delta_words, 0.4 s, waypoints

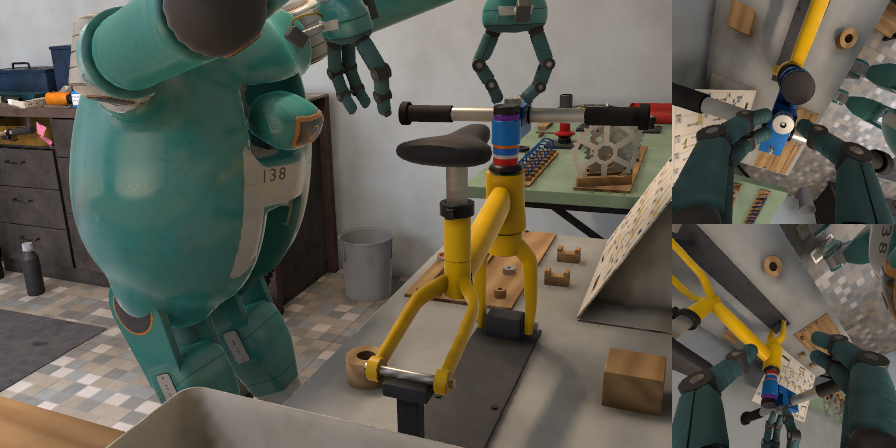R 38 131 967, 24 96 12, -44 0 90, 58, tips 0 -38 145, 12 37 147, -12 37 147. L 254 140 1051, -1 100 0, -99 -1 14, 27, tips 0 23 146, 12 -21 147, -12 -21 147. Base. Camera 522, -2 30 95, 100 6 0

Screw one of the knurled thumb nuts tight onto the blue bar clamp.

R right 0 tipaway 0 close 1t500501500i500500500m500500500 L left 1 away 1 close 11t500494500i500505500m500505500 B500500500
